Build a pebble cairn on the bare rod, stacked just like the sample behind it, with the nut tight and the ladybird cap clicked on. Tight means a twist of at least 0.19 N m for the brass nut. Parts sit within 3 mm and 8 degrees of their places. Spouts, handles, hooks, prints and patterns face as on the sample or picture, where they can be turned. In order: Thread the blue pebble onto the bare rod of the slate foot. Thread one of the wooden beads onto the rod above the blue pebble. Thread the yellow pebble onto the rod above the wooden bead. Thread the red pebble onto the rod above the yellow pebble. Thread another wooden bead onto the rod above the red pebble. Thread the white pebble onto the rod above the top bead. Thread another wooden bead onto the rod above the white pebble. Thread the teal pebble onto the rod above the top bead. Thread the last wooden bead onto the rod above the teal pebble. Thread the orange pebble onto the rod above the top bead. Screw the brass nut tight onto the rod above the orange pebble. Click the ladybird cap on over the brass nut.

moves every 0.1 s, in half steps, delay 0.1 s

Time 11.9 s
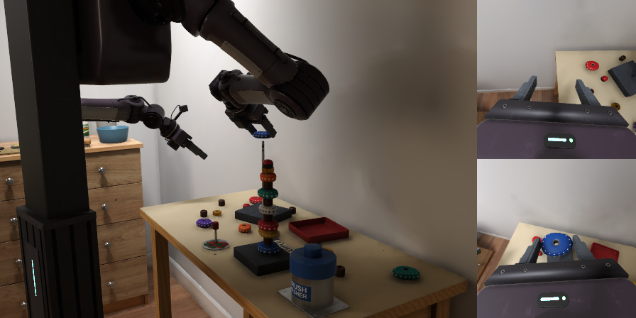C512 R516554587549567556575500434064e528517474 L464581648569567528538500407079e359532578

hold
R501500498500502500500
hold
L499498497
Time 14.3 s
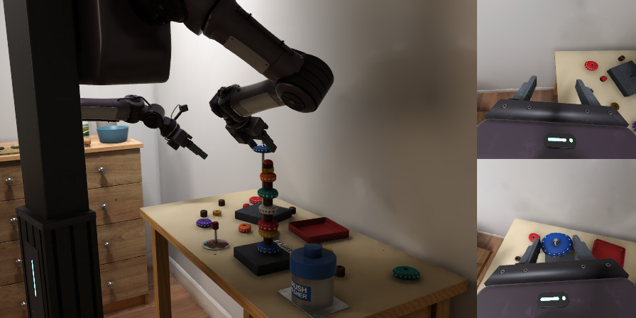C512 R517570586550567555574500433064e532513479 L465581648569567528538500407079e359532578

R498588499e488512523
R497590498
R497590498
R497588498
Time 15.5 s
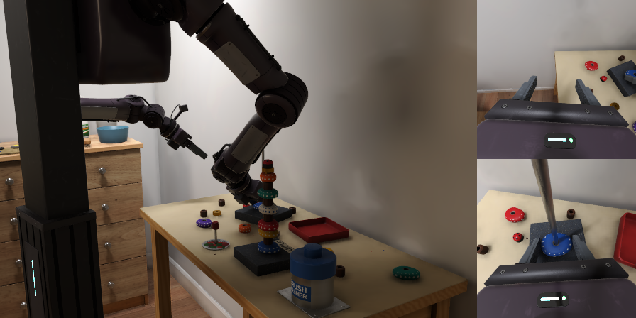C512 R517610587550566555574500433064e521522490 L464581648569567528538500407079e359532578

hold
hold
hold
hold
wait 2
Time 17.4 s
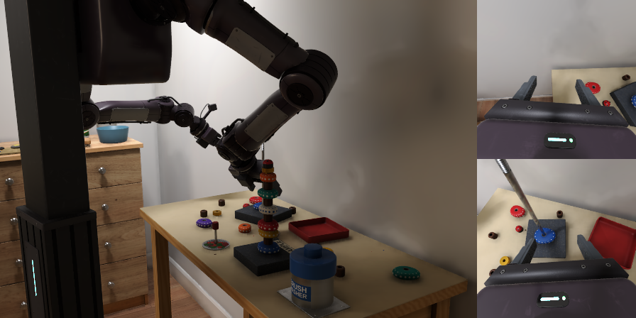C512 R521591570539573556582500443083e534508467 L491581656569567528538500407079e382535589

R562446461487478510500
R558458475483478508466
R555474491480476509500 L498500499
R543500517480476509500
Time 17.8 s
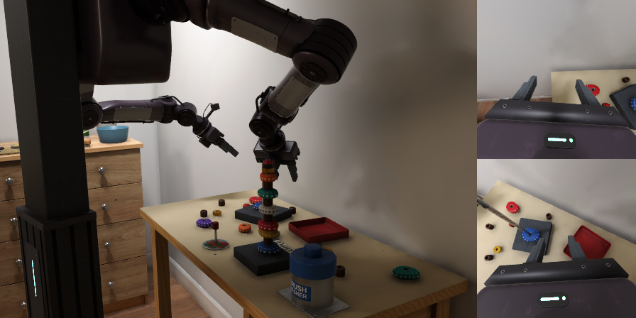C512 R534582564524582552591500458043e538498457 L491581656569567528538500407079e382535590

R531522540480476509500 L498500499
R514540561481476507500
R504552573482478506500
R498558576483480504500
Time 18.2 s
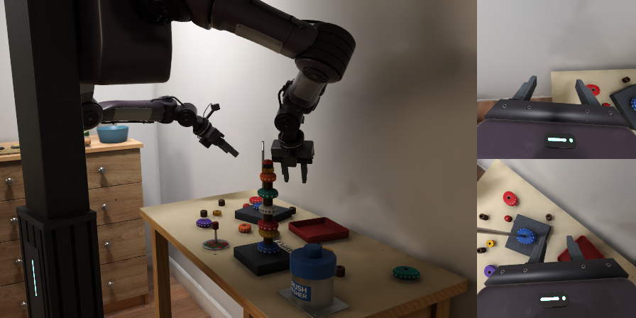C512 R539590577511590543597500475041e539501476 L491581657569567528538500407079e382535590

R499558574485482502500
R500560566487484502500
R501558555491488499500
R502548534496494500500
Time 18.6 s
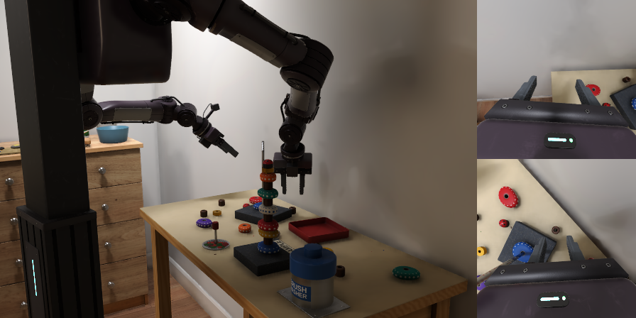C512 R538604592504594535599500487041e532506499 L491581657569567528538500407079e382535589

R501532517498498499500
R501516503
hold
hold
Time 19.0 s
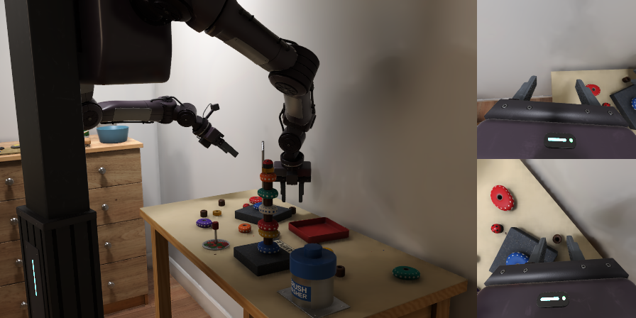C512 R539608595504594534599500488041e529507505 L491581657569567528538500407079e382535589

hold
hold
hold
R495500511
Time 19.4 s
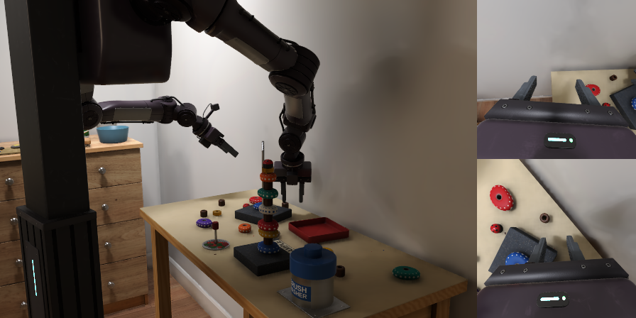C512 R539608595504594534599500488041e529507504 L491581657569567528538500407079e382535589

R491500525
R489498529
R490496524
R493498512
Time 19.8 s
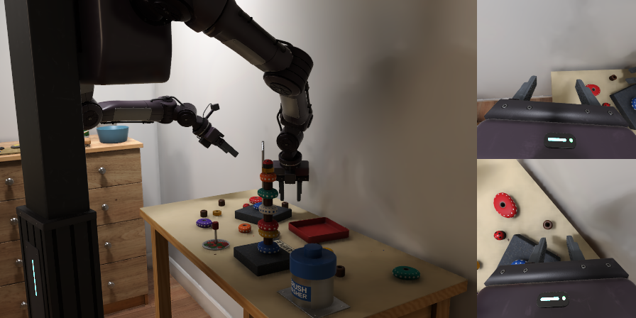C512 R537608601504594534599500488041e525508511 L491581657569567528538500407079e382535589

R497498501
hold
hold
R500496481503496499530 L512504484500506500461
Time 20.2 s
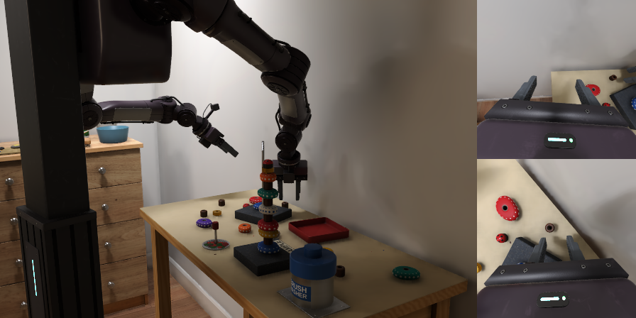C512 R537608601504594534599500488041e525508511 L491581657569567528538500407079e382535589

R504494463506492501500 L527512467500512500500
R510494438509488501500 L546520444500518500500e520496517
R513494421512484500500 L559526426500524500500e527494521
R516494409512480500500 L566528419502528501500e534490525
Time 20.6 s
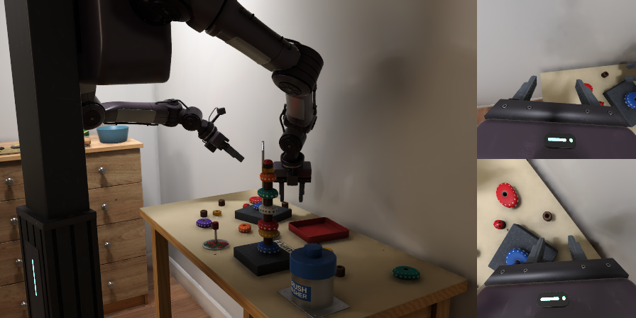C512 R539607589501592540600500497061e533507495 L500586646572567518525500403079e385535592

R515492406514480499500 L567530414500530500500e540488530
R514492405515480502500 L565532418500530500500e548488525
R514492405515480502500 L566532416500530500500e558488520
R512492404513480501500 L567532414501530498500e565482524
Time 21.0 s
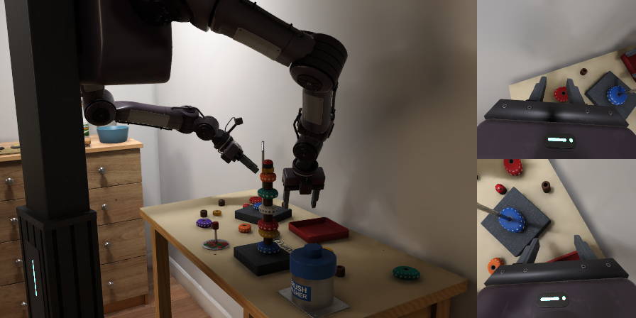C512 R542606569494587549599500512071e538502472 L516593627574567502502500400040e395532597

R512492404512480503500 L565534418500530500500e573480519
R513492407514480504500 L559538426500526500500e582484504
R513494407514478504500 L554542435498522499500e585482499
R512492404514478504500 L536540456500514500500e570480501
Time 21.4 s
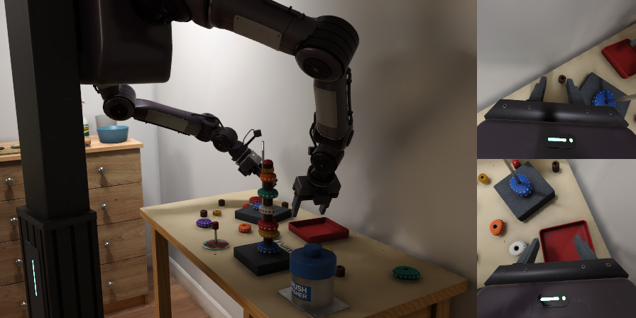C512 R545604548484581556596500528071e538496455 L530603611573567486482500402040e411529599

R512490404511480505500 L519532484500506500500e551482501
R511490406511480505500 L502518497e529490499
R510492407513480506500 L497504501
R508492406513480506500
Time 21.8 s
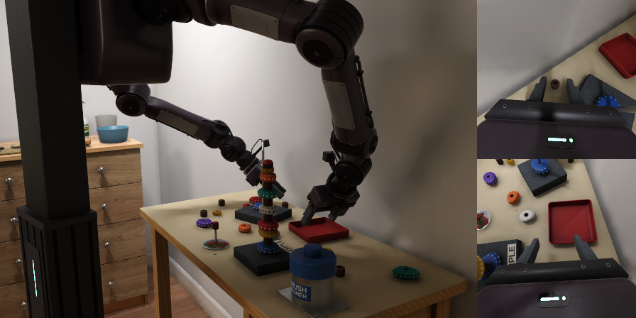C512 R549603524470574560590500544071e536491445 L533607609573567485479500402040e417527599

R510494407512480507500
R508504423510484506500
R503516445507488504500
R497522475503492502500
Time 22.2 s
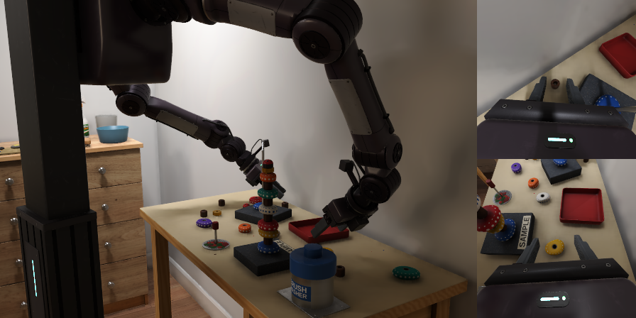C512 R551604509461569562585500553071e535491443 L533607609573567485479500402040e417526599

R493524496
R493514503
R496502502500500500500
R498498499
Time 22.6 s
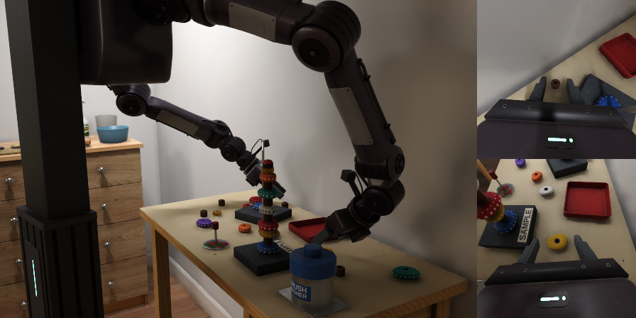C512 R550607509460568561584500555071e535493445 L533607609573567484479500402040e417526599

hold
hold
hold
R496498502
R495496504 L496496500
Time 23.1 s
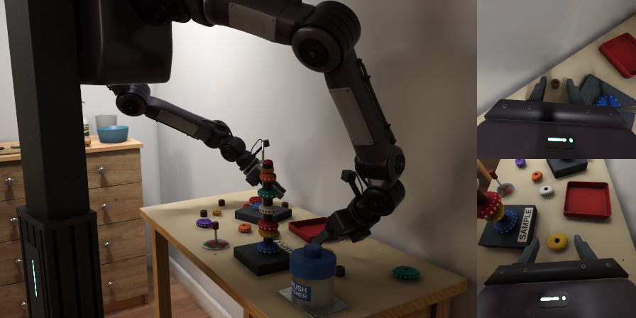C512 R550608509460568561584500555071e535493445 L533607609573567485479500402040e417527599

hold
hold
hold
L504510500
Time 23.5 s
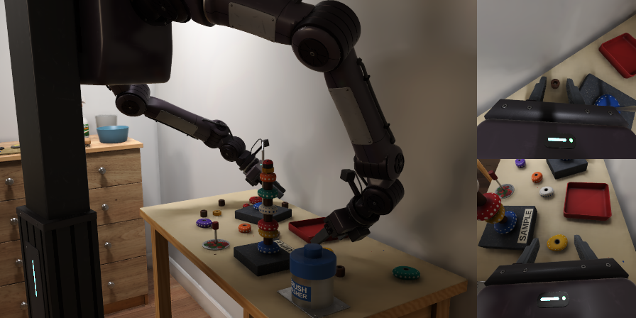C512 R550607509460568561584500555071e535493445 L532607609573567485479500402040e417527599

L513522498e544484494
L514528497e550480491
L510530499e553482483
R497498501 L504526498e548486480
